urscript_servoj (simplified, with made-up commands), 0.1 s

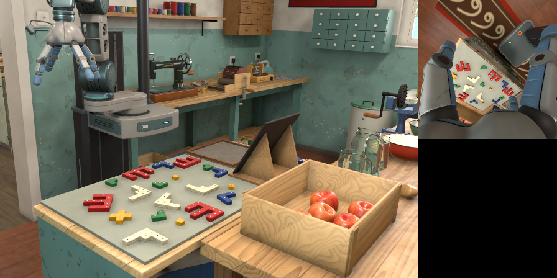R joints 80 -27 -4 95 -20 89 -123, 290 -387 339, 0 1 -100, 0 100 1, 160, tips 0 -93 158, 124 0 139, 0 93 158, -124 0 139. Torso joints 591. Base. Camera 1400 -967 507, -65 70 -28, 73 69 3
servoj([1.3920, -0.4718, -0.0748, 1.6610, -0.3427, 1.5568, -2.1476])
rq_move(0)
set_thumb([0.000, -0.093, 0.158])
set_index([0.124, 0.000, 0.139])
set_middle([0.000, 0.093, 0.158])
set_ring([-0.124, 0.000, 0.139])
set_torso([0.591])
set_base([0.000, 0.000, 0.0000])

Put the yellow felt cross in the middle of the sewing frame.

servoj([1.3901, -0.4560, -0.0768, 1.6484, -0.3499, 1.5680, -2.1550])
set_index([0.124, 0.000, 0.138])
set_ring([-0.124, 0.000, 0.138])
set_base([0.028, 0.001, 0.0621])
